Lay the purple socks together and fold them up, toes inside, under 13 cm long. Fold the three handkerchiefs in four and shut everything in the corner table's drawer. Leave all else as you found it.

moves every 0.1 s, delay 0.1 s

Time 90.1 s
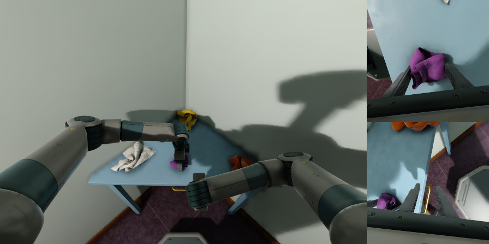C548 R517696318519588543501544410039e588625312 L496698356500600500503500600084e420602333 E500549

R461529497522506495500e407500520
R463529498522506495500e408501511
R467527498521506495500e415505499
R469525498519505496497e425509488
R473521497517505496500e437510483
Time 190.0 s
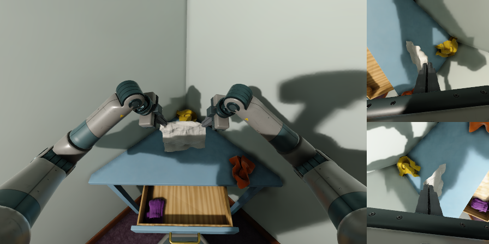C548 R524639375474589537497537407002e605618310 L479636377529589535503463593002e396616315 E500549

R496509526 L494489527
R497509519 L496492519
R498510506 L497497505
R499511493500500500500 L498502491e500505496
R500513478499500500500 L498508475499500501500e497511489
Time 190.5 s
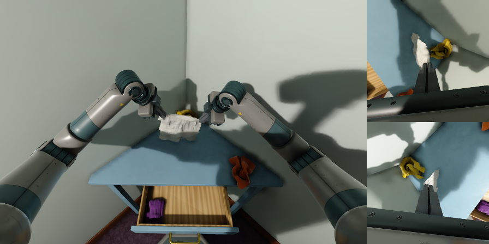C548 R522644382473589537497537407002e602618311 L478633383529589535503462593002e396613317 E500549

R500515468 L499514463
R500517460498500500500e506517479 L499519454497500500500
R500519457497500500500 L498522450497500500500
R500523456496500500500 L498526449496500500500
R500526457495500500500 L498531448495500500500
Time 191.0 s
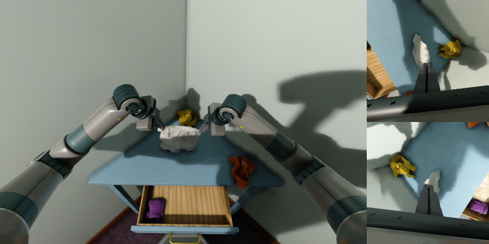C548 R522650368473590534497535406002e605624303 L477641367529590533503465594002e392620309 E500549

R500530458494500500500 L499537447494500501500
R500534457493500500500 L499541446493500501500
R500536457493500499500 L499543447493500501500e492523464
R500537458493500499500 L499544449493500500500
R500536459493500500500 L498546451493500500500
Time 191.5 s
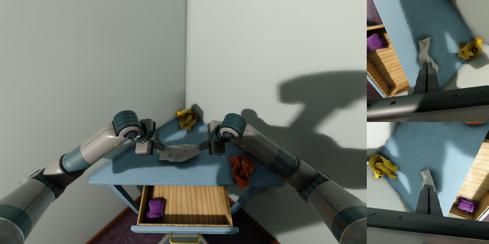C548 R522663352473593527497527404002e608630293 L477656348528592525503473596002e388629296 E500549

R500537460493500500500 L498546453493500500500
R500538460494500500500e503516470 L499548454493500500500
R500539461494500500500 L499549455493500501500
R500538462494500500500 L499547458494500501500
R500534466495500500500 L499543462495500501500
